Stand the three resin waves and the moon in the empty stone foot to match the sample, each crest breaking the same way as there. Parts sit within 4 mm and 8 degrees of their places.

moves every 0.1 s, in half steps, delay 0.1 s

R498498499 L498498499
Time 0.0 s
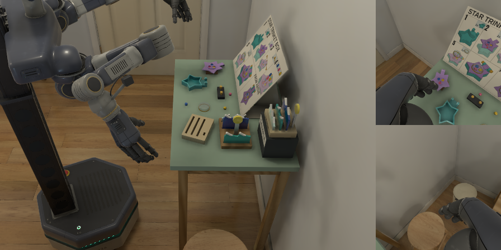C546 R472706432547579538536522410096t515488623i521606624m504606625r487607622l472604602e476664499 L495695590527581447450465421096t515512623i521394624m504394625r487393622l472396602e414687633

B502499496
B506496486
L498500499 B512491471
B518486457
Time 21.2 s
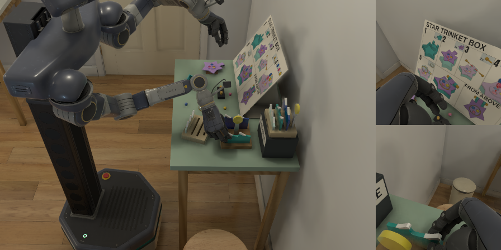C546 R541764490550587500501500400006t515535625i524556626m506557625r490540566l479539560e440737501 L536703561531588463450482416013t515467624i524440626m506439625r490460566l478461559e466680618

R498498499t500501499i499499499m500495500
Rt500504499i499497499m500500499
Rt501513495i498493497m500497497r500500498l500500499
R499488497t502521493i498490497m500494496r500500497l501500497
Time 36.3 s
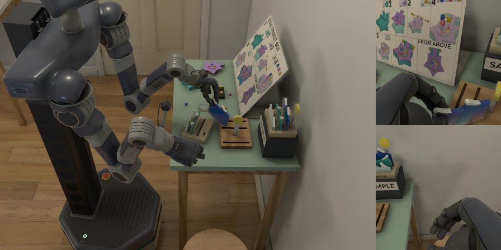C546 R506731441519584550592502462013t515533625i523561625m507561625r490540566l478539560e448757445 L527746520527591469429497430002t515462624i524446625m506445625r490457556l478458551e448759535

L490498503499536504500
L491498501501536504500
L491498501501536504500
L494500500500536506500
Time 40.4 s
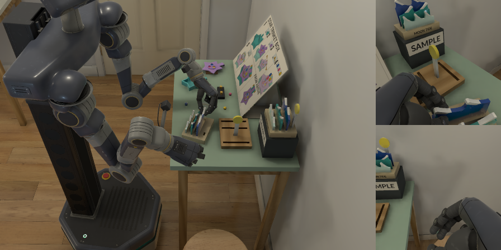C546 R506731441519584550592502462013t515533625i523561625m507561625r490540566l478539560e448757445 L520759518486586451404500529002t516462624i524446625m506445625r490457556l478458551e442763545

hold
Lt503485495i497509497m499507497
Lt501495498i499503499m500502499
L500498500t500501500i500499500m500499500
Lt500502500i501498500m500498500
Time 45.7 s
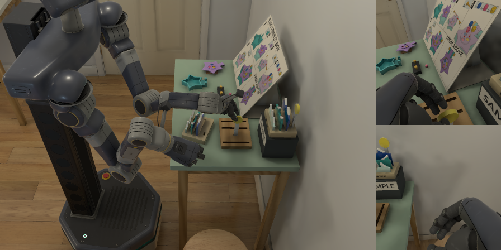C546 R506731441519584550592502462013t515533625i523561625m507561625r490540566l478539560e447757445 L549748501550587501501501400012t515467624i524439626m506440625r490460566l478461560e464739509

L508514503t500497501i499505500m500504500
L504508501i499506500m500505500
L499504502t500495500i500507500m500505500
Lt499494500i500507500m500505500
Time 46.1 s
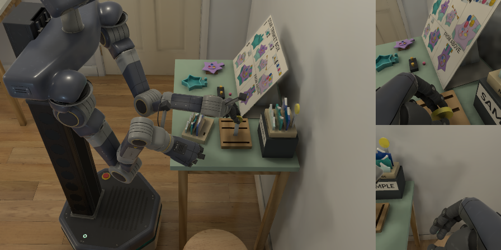C546 R506731441519584550592502462013t515533625i523561625m507561625r490540566l478539560e448757445 L551751501550587501502500400007t516465625i524443626m506443625r490460566l478461560e464739510

Lt499497499i500502499m500501499
Lt500490496i498505497m500504497r500500499l501500499
L499500502t502481493i498508496m499507496r500500497l501500497
L499496502t503477490i497511495m499510495
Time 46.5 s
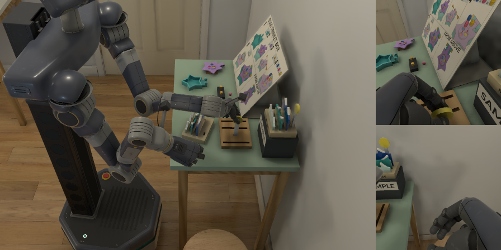C546 R506731441519584550592502462013t515533625i523561625m507561625r490540566l478539560e447757445 L551752501550587501502500400003t515463625i524445626m507444625r490460565l479461559e464739510

L499482502t503478491r500500497l501500497
L497466501500502500500m499510495r500500497l501499497
L489462501499512502500i498512495
L483468501501524504500r500499497l500500498
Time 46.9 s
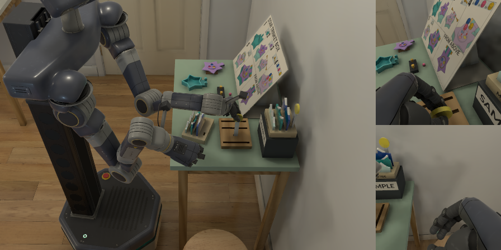C546 R507731441519584550592502462013t515533625i523561625m507561625r490540566l478539560e448757445 L551747501550587500500500400002t515462624i523445626m506445625r490460561l479460555e465738509

L479478499502530507500r500499497l500500498
L479484499500534506500
L479490499500536506500
L479490499499536508500r500499498l500499499
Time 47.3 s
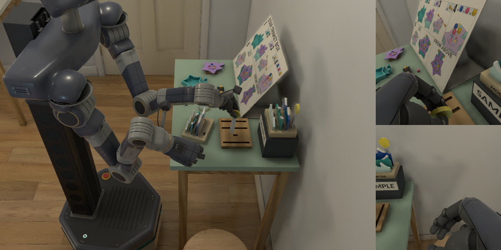C546 R506731441519584550592502462013t515533625i523561625m507561625r490540566l478539560e448757445 L546743500544589489476500403002t515462624i524445626m506445625r490459558l479460553e461743512

L480492497499536508500
L480494497502536507500
L481494500502536507500r500499499l500499499
L481494500499534508500
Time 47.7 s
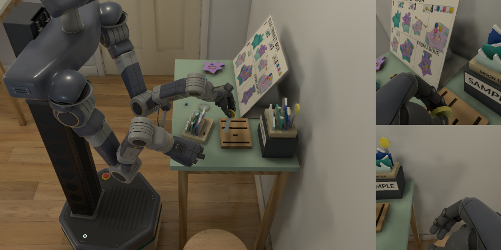C546 R506731441519584550592502462013t515533625i523561625m507561625r490540566l478539560e448757445 L542741498535591479451498413002t515462624i524445626m506445625r490458557l478459552e459746515

L481496500499534508500
L482498498499536508500
L484498499499536508500
L484498499499536508500
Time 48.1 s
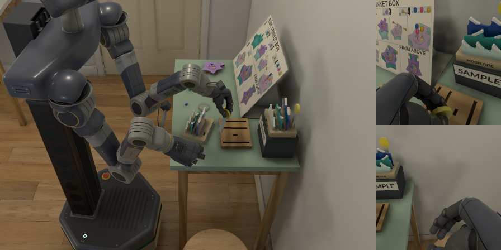C546 R506731441519584550592502462013t515533625i523561625m507561625r490540566l478539560e448757445 L538741498524593472432495427002t515462624i524445626m506445625r490458556l478458551e458748517

L484500499500536506500
L484500499500536506500
L484500497499536508500
L486502497501536509500
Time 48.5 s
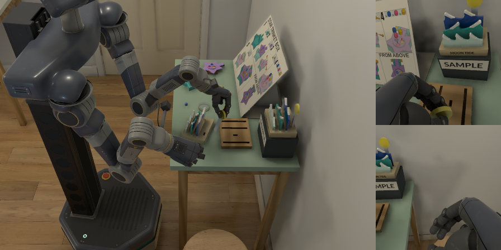C546 R506731441519584550592502462013t515533625i523561625m507561625r490540566l478539560e448757445 L534741497510594467415491448002t515462624i524445626m506445625r490458556l478458551e458749519

L486502497500536506500
L486504497499536508500
L485504499499534508500
L486504497499534508500
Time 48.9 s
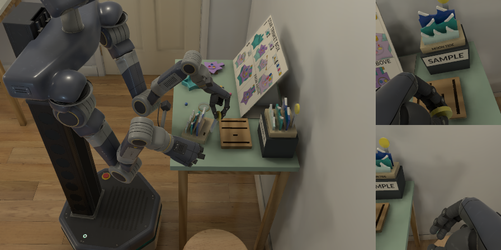C546 R506731441519584550592502462013t515533625i523561625m507561625r490540566l478539560e448757445 L531742496495594467405485472002t515462624i524445626m506445625r490458556l478458551e460749521

L486506497500536506500
L486508497500536506500
L486508497499536508500
L487508495499536508500
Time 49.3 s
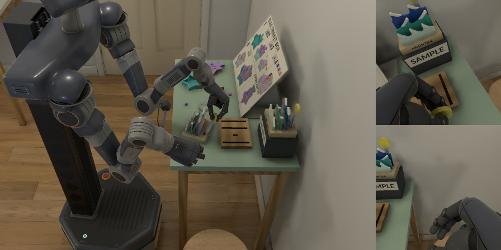C546 R506731441519584550592502462013t515533625i523561625m507561625r490540566l478539560e447757445 L527744495480593471402479502002t515462624i524445626m506445625r490458556l478458551e463748522

L489510496500534506500e510494497
L490510499500528506500
L492506499501516504500
hold
